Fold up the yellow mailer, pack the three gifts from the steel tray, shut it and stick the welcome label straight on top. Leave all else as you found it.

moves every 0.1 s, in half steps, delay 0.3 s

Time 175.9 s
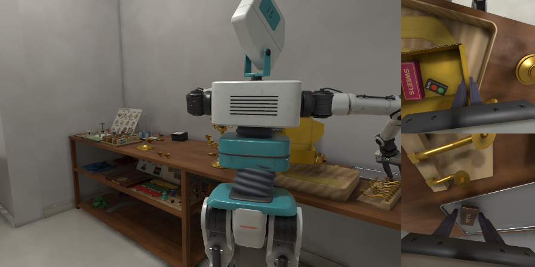C510 R752617566549585520463500593062e691519496 L599593614501600504405500531009e528504596

hold
R499472498
R494442498500496500500
R482424499500484500500
R471422501500474500500
R464436503500468500500
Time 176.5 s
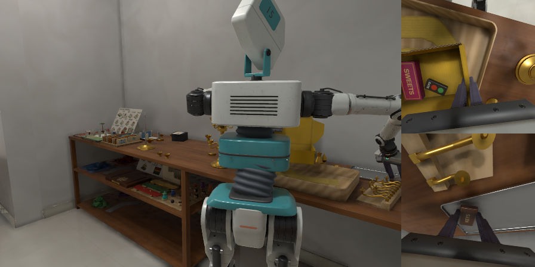C510 R752613566549585520463500593049e691517492 L599593614501600504405500531009e528504596

R463456507500464500500
R463468507500462500500
R463472507500464500500
R461474506500464500500
R461474506500464500500
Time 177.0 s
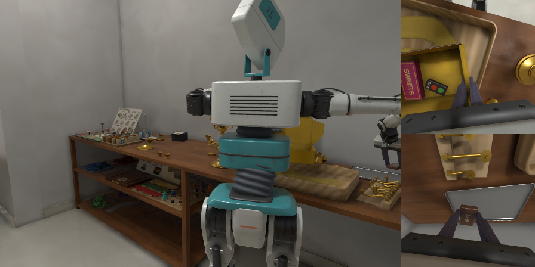C510 R743597566542585532439500579049e689517477 L599593614501600504405500531009e528504596

R463474507500464500500
R463476507500462500500
R463476507500462500500
R463476507500464500500
R463474507500464500500
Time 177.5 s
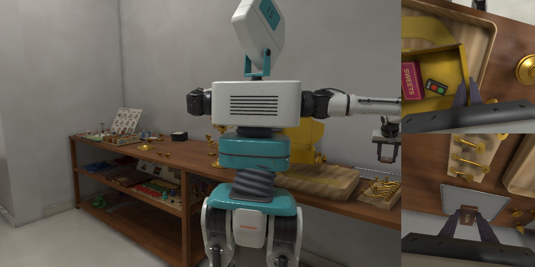C510 R734591568530585543418500557049e687518470 L599593614501600504405500531009e528504596

R463474507500464500500
R463474507500464500500
R461476506500462500500
R461476506499462502500
R463476507499464502500
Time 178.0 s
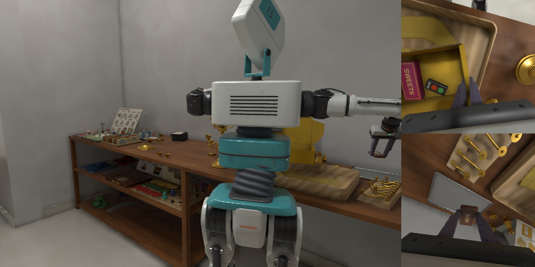C510 R723583570512585552402500522049e686518466 L599593614501600504405500531009e528504596

R461478508500464500500
R457480507500464500500
R455482507500464500500
R455484507502464501500
R450488508502464501500
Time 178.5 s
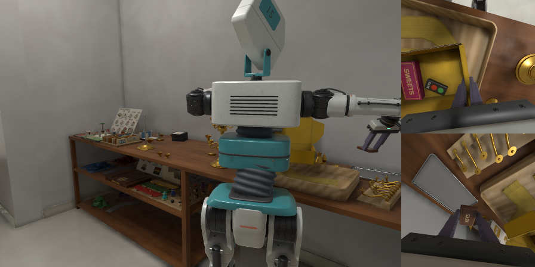C510 R713577572495585553400500491049e686518468 L599593614501600504405500531009e528504596

R448490509500462500500
R446492509498462499500
R444494508500464500500
R442496508500464500500
R444494508500464500500
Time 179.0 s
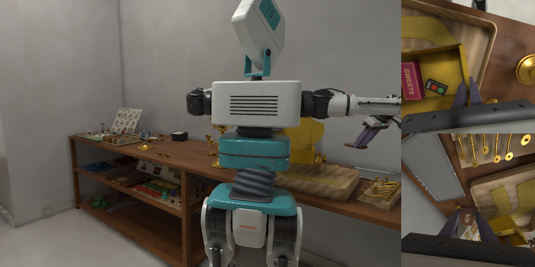C510 R699573574476585547411500454049e688517473 L599593614501600504405500531009e528504596

R444494508499464502500
R444496510499464502500
R442496509500464500500
R440494509500464500500
R433494511502464501500e504484540 Le496500501
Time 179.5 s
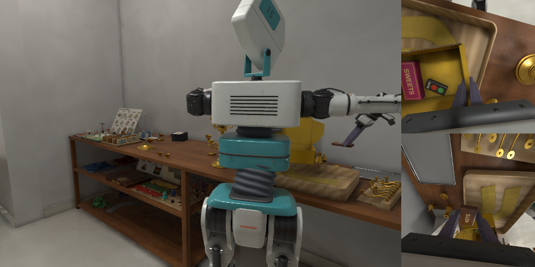C510 R685572576462585537430500429049e689515479 L599593614501600504405500531009e528504596

R422496515500464500500
R412496520500470500500
R401502523499476502500
R398502527501482502500
R396500526502486501500
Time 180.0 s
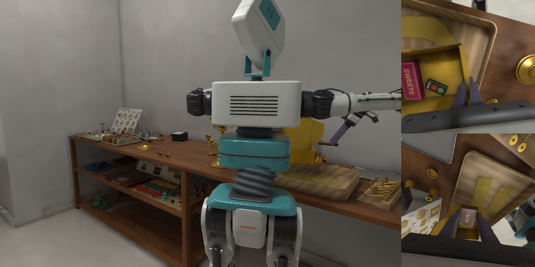C510 R667571580452585523458500409049e691512490 L599593614501600504405500531009e528504596

R396502526500488500500
R398502527500488500500e489486563
R398502527499488502500e484480568
R402500526501490502500
R422502521502492501500
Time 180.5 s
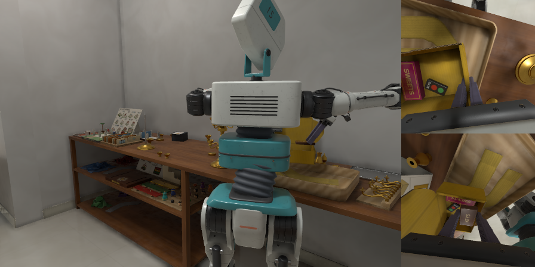C510 R637572587449585512476500403049e689508508 L599592614501600504405500531009e528504596

R447500513502494501500
R474500505
hold
hold
hold
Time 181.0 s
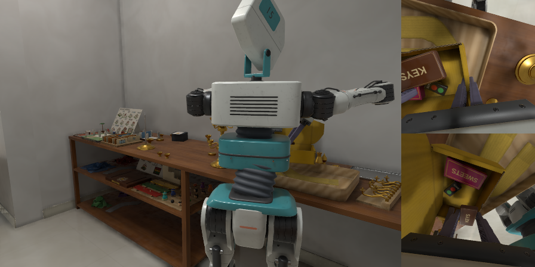C510 R616572593448585509484500401049e685506521 L599593614501600504405500531009e528504596

hold
R500540506
R503580513
R502590509e495528519
R501574502
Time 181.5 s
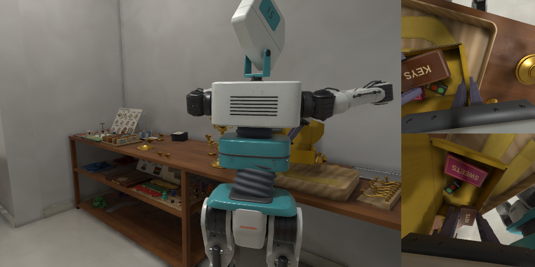C510 R616573593448585509483501401049e685507521 L599593614501600504405500531009e528504596

R500554500
R502538501501500498510
R502518501500500500507
R500504500500500500500
hold
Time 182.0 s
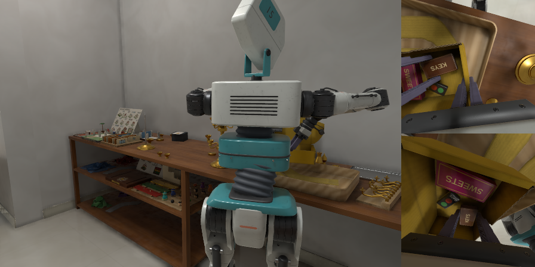C510 R616593595448585509484500401049e684514525 L599593614501600504405500531009e528504596

hold
hold
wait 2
R500472500
R500442500
R503418497e504464486
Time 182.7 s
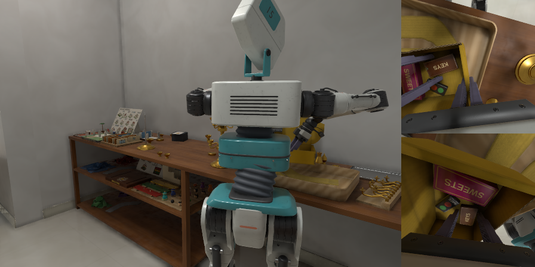C510 R616594595448585509484500401056e684514525 L599593614501600504405500531009e528504596

R507408496
R525416490
R546432483499500498500
R568448477
R582460470499500498500 L499498498
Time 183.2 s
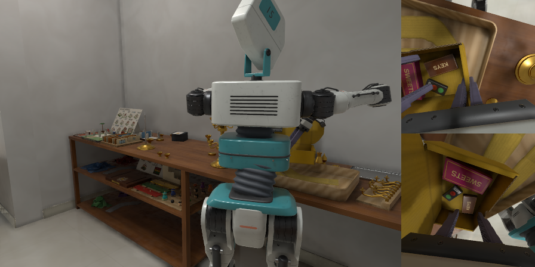C510 R617578594448585509484500401056e685508522 L599593614501600504405500531009e528504596

R589466468499500498500e512494447 L492494490
R589466468499498496500 L485490477
R588464465499498496500 L472486464
R586460465499500496500 L462484455
R580450463497500495500 L450482454
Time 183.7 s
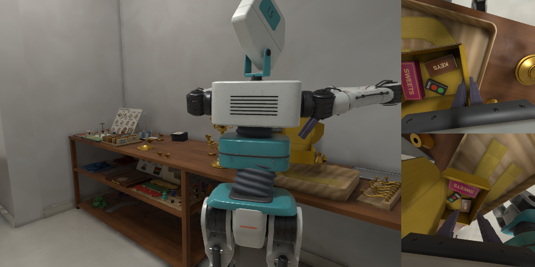C510 R636564588450586509483500401056e689506509 L599592613501600504405500531009e527503596

R572440463498500493500 L441484456498498499500
R560432462498500493500 L435488464499496498500e443468506
R547430465498500493500 L431490471496496499500
R513444481 L429492479496494499500
R478464498499498496497 L425496486498494499500
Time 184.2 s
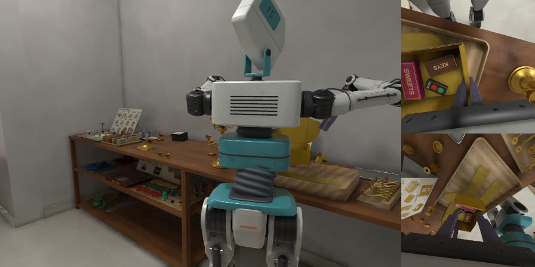C510 R658551578453588508483500401056e690506498 L587589602502600505405500531009e515495598

R440482515499498496500e495476519 L424498488498494499500
R414488527499500498500e494474531 L424498488498494499500e436484493
R405492533499500498500e491476541 L426496489498494499500
R405494533e490480547 L426496489499494498500
R412494528500500500497e489480543 L428496489499494498500
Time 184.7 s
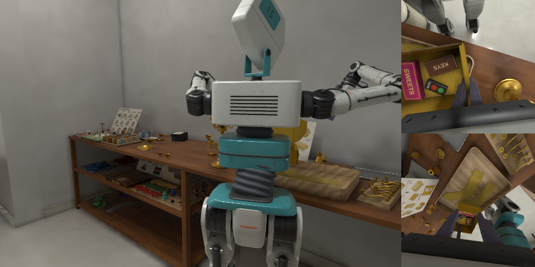C510 R655538575457590507484500401056e689500500 L565587597502600504403500526009e494489598

R424496523e488480536 L435496489498496499500
R455498515 L447498490498496499500
L464498495
R500498500 L482498497
hold
